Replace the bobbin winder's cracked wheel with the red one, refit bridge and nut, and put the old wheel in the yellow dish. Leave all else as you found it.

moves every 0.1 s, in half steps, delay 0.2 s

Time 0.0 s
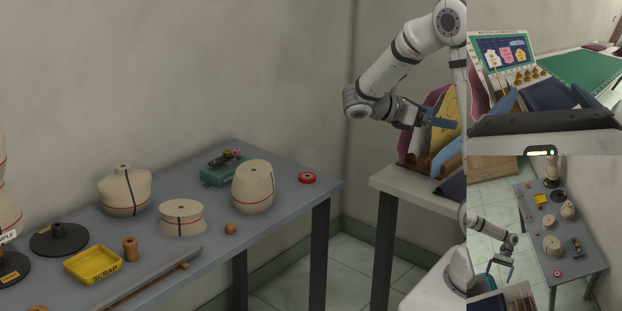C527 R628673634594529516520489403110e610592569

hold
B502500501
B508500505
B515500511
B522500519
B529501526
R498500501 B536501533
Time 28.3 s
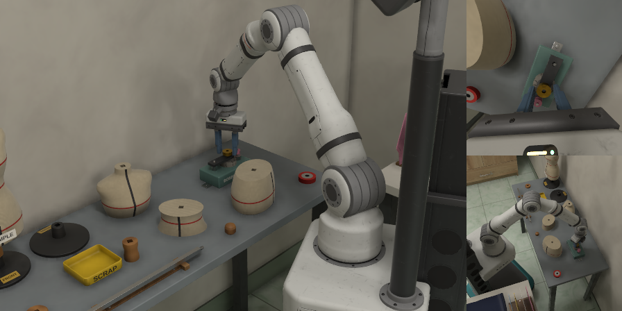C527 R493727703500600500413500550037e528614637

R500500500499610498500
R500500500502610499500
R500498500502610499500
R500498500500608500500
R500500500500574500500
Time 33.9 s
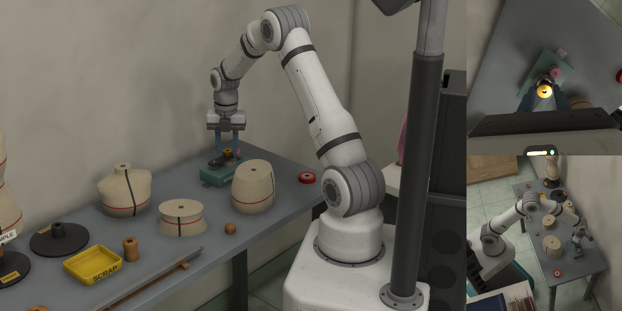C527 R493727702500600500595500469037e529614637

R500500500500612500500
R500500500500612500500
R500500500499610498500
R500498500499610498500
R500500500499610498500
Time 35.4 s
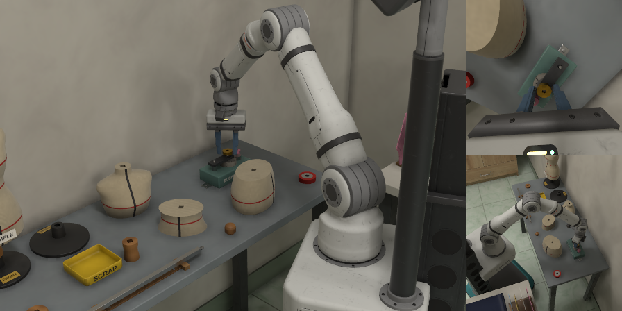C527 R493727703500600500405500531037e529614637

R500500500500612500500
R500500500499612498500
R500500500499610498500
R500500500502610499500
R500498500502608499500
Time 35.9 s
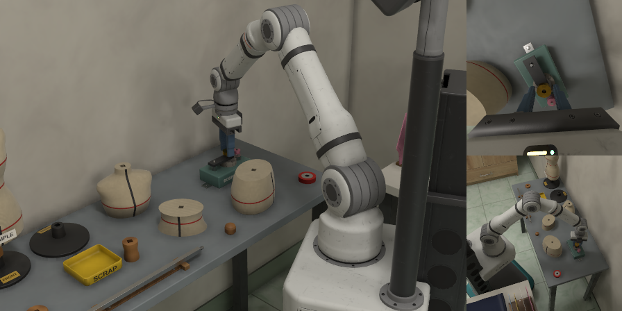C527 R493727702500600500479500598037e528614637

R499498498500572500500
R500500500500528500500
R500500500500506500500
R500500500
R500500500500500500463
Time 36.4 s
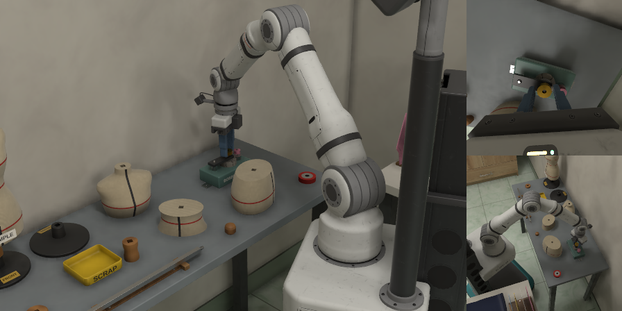C527 R493727703500600500542500591037e529614637

hold
hold
hold
hold
hold
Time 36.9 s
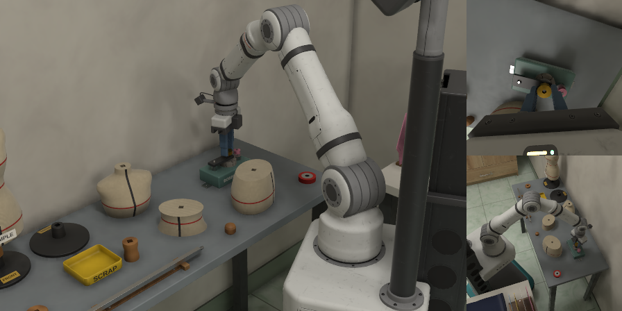C527 R493727703500600500542500591027e529614637

R500500500500496500500
R500500500500462500500
R500500500500418500500
R500500500500396500500
R500500500498390501500
R500500500499390503500
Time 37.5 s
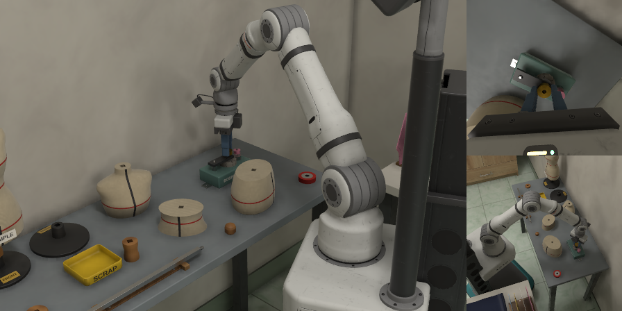C527 R493727702500600500503500600027e528614637

R501500502499390503500
R501500502498388501500
R501500502500388500500
R501500502498390501500
R499500503498390501500
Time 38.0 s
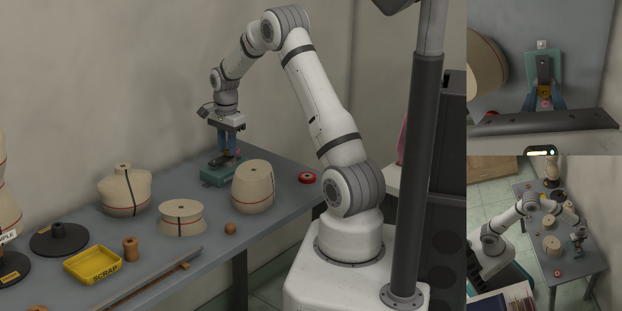C527 R493727702500600500415500552027e529614637

R499500503501390502500
R499500503501390502500
R499500503501388502500
R499500503499388503500
R498500501499390503500
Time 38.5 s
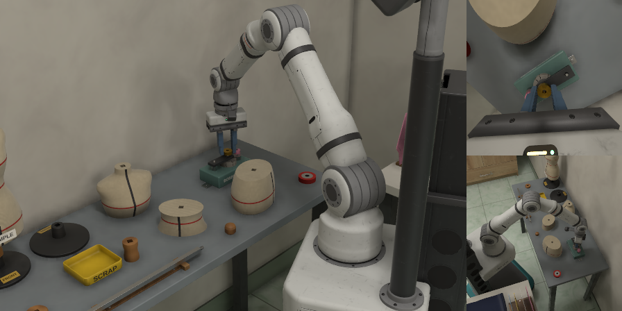C527 R493727702500600500417500444027e529614637

R498500501499390503500
R498500501499390503500
R498500501499390503500
R498500501499388503500
R498500501498388501500
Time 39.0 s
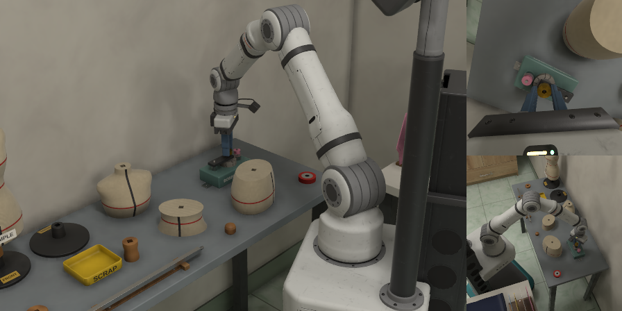C527 R493727702500600500496500400027e529614636

R498500501498390501500
R498500501498390501500
R497500499498390501500
R497500499498388501500
R497500499498388501500
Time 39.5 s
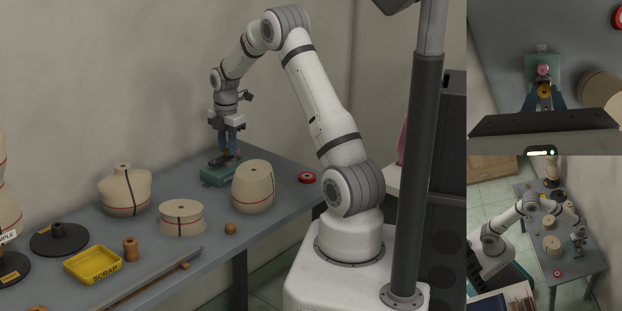C527 R493727703500600501590500455027e529614636

R499500498498392501500
R499500498498428501500
R500500500498472501500
R500500500498494501500
hold
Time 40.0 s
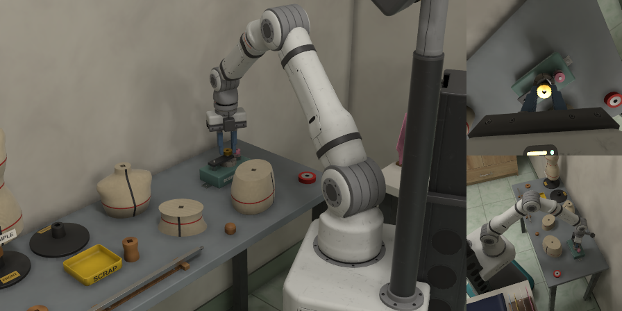C527 R493727703500600501596500528027e529614636

R500500500498500501510
hold
hold
hold
R500498500500504500500
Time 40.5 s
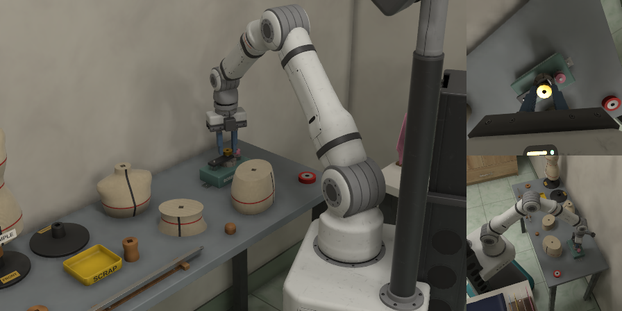C527 R493727703500600500596500529037e529614637

R500500500500538500500
R499500498500580500500
R500500500499604498500
R500498500501610497500
R500500500502610499500
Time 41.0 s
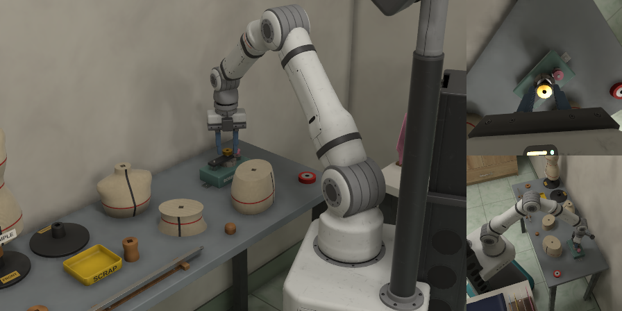C527 R493727702500600500599500489037e529614637

R500500500500610500500
R500500500500612500500
R500500500499612498500
R500498500499610498500
R500500500500610500500
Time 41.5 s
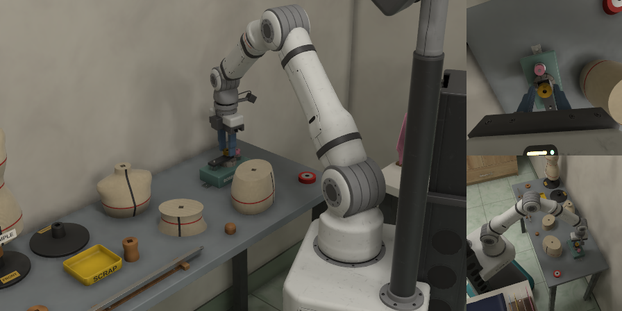C527 R493727703500600500540500408037e529614637

R500500500502610499500
R502498499501610497500
R500500500499610498500
R500500500500612500500
R500500500500612500500
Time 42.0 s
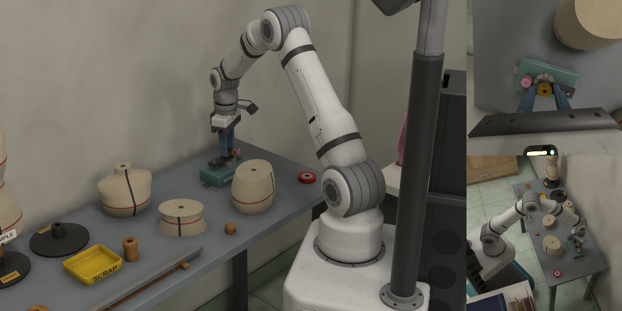C527 R493727703500600500441500419037e529614637

R500498500500610500500
R500500500500610500500
R500500500501610497500
R500500500501610497500
R500500500500610500500
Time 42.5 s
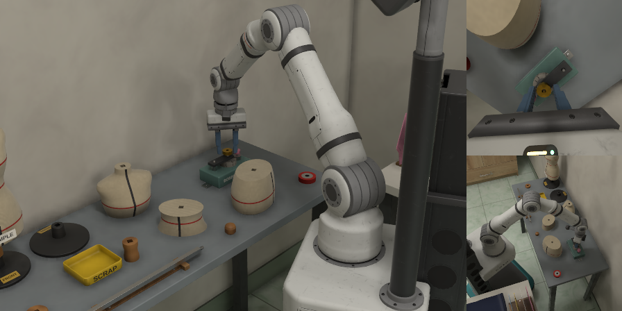C527 R493727703500600500402500521037e529614637

R502500499500610500500
R500498500500612500500
R500500500502612499500
R500500500502610499500
R499500498500610500500
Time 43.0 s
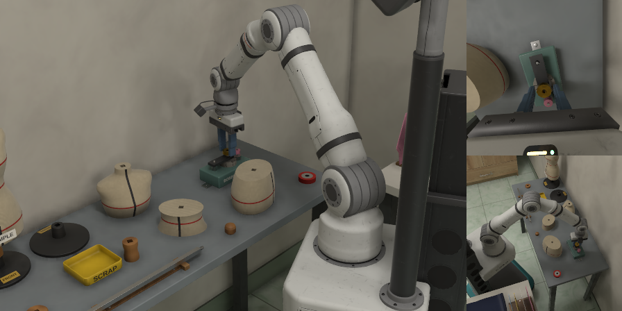C527 R493727703500600500469500595037e529614637

R500498500500608500500
R500500500499572498500
R500500500500528500500
R500500500500506500500
hold
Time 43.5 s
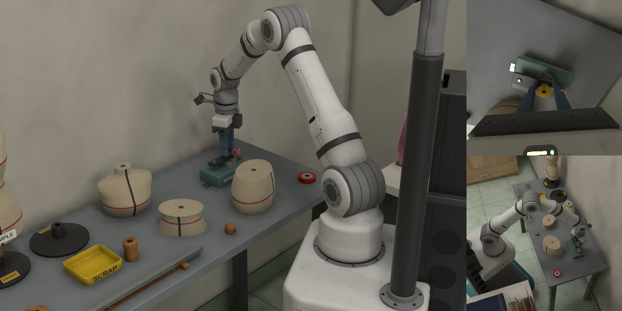C527 R493727703500600500542500591037e529614637

hold
R500500500500500500463
hold
hold
hold
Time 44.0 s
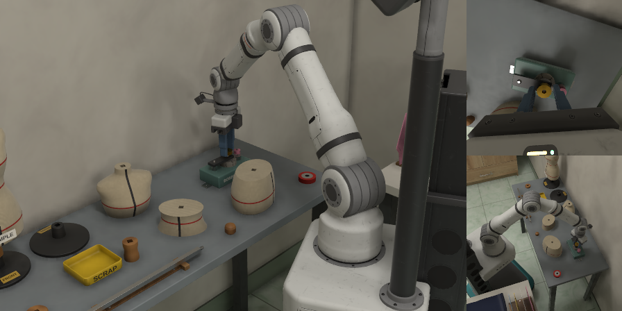C527 R493727703500600500542500591033e529614637

hold
hold
R500500500500496500500
R500500500500462500500
R500498500500418500500
R500498500501396502500
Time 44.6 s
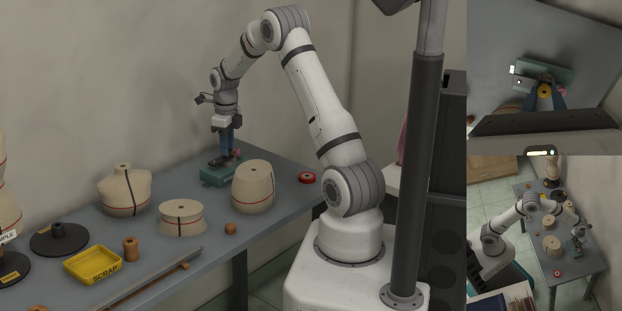C527 R493727702500600500531500595027e529614637

R500498500499390503500
R500498500498390501500
R501498502500390500500
R501498502498388501500
R501498502498388501500
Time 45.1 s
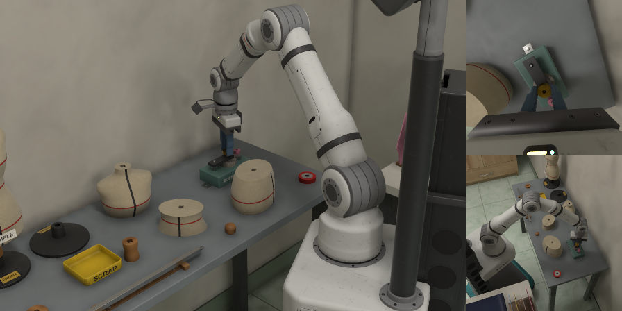C527 R493727702500600500436500577027e529614636

R501496502498390501500
R499496503500390500500
R499496503501390502500
R499496503499390503500
R499496503499388503500
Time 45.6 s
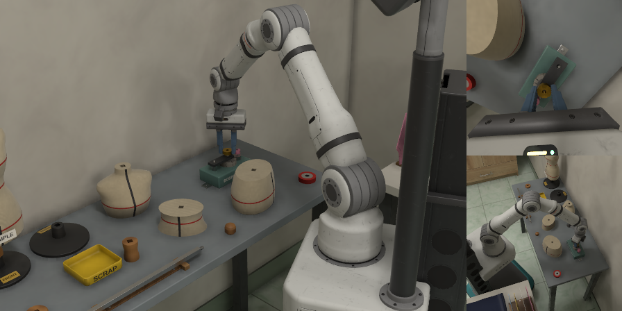C527 R493727702500600500402500483027e529614636

R499496503499388503500
R498496501501390502500
R498494501499390503500
R498494501499390503500
R498494501499390503500
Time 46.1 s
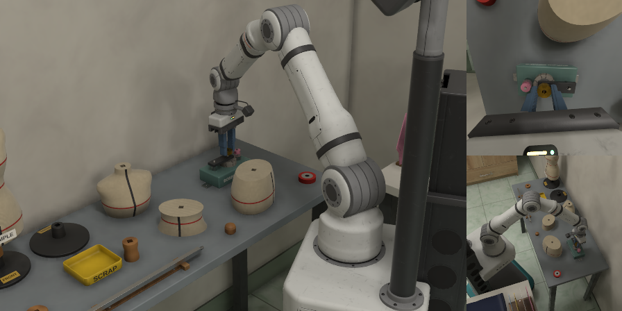C527 R493727702501600500456500410027e529614636

R498498501501388502500
R498500501501388502500
R500498500499390503500
R500498500498390501500
R500498500500390500500
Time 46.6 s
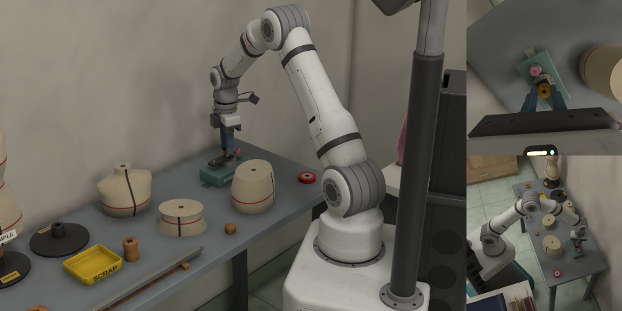C527 R493726702500600500556500417027e529614636

R500500500501390502500
R500500500499390503500
R500498500500392500500
R500498500500426500500
R499498498500470500500
